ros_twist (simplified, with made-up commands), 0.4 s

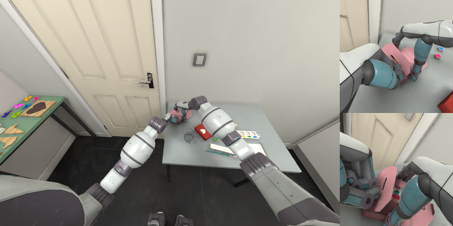R 733 -2 823, -4 10 -99, 77 64 3, 116, tips 20 -12 152, 30 124 155, 6 125 154. L 643 11 828, 16 -66 -74, -91 -39 15, 0, tips 47 -80 126, 29 -55 79, 8 -50 80. Base. Camera 115 9 1539, 66 8 -75, 12 -99 0

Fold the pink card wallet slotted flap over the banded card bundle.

right_twist: {linear: {x: 0.000, y: 0.000, z: 0.000}, angular: {x: 0.00, y: 0.00, z: 0.00}}
right_gripper: {position: 0.119}
right_thumb: {thumb_x: 0.001, thumb_y: -0.005, thumb_z: -0.003}
right_index: {index_x: 0.000, index_y: 0.007, index_z: -0.003}
right_middle: {middle_x: 0.000, middle_y: 0.005, middle_z: 0.000}
left_twist: {linear: {x: 0.000, y: -0.004, z: 0.000}, angular: {x: 0.00, y: 0.00, z: 0.00}}
left_gripper: {position: 0.000}
left_thumb: {thumb_x: 0.000, thumb_y: 0.000, thumb_z: 0.000}
left_index: {index_x: 0.000, index_y: 0.000, index_z: 0.000}
left_middle: {middle_x: 0.000, middle_y: 0.000, middle_z: 0.000}
cmd_vel: {linear: {x: 0.000, y: 0.000}, angular: {z: 0.000}}
